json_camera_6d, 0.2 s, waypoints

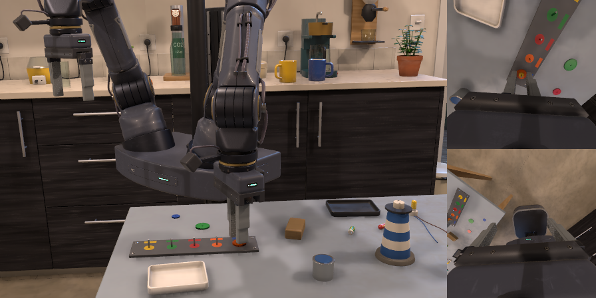R -321 -120 973, 2 97 25, -74 -15 65, 110. L 27 148 811, 2 97 25, -39 -22 89, 20. Camera 374, -2 -97 -25
{"right": {"position": [-0.321, -0.120, 0.973], "rotation": [-0.668, 0.203, -0.715, -0.743, -0.154, 0.651], "gripper": 0.110}, "left": {"position": [0.027, 0.148, 0.811], "rotation": [-0.920, 0.119, -0.374, -0.392, -0.219, 0.893], "gripper": 0.020}}

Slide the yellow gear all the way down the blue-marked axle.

{"right": {"position": [-0.321, -0.119, 0.973], "rotation": [-0.668, 0.202, -0.716, -0.743, -0.152, 0.651], "gripper": 0.110}, "left": {"position": [0.026, 0.095, 0.797], "rotation": [-0.919, 0.133, -0.372, -0.393, -0.221, 0.892], "gripper": 0.057}}
